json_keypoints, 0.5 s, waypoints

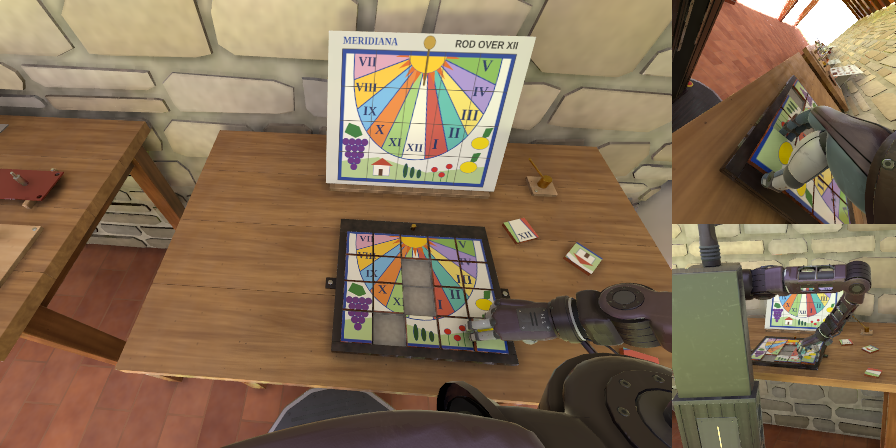R 206 -315 873, 14 4 -99, 26 96 8, 53, tips 12 5 105, 20 71 106, 5 71 105, -8 36 48, -18 35 44. Base. Camera 119 -17 1432, 55 -11 -83, -19 -98 0
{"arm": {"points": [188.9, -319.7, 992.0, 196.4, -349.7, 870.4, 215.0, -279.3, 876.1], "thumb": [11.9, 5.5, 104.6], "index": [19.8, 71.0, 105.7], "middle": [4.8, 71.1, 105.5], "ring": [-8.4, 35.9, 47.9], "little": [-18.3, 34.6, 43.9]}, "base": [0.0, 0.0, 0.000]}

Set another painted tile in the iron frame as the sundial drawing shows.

{"arm": {"points": [188.9, -319.6, 992.1, 195.2, -354.1, 870.2, 216.2, -274.8, 876.6], "thumb": [11.8, 1.8, 104.6], "index": [19.8, 76.0, 105.7], "middle": [4.8, 77.6, 105.4], "ring": [-8.4, 33.9, 50.9], "little": [-18.3, 34.6, 45.9]}, "base": [-0.1, 0.0, 0.000]}
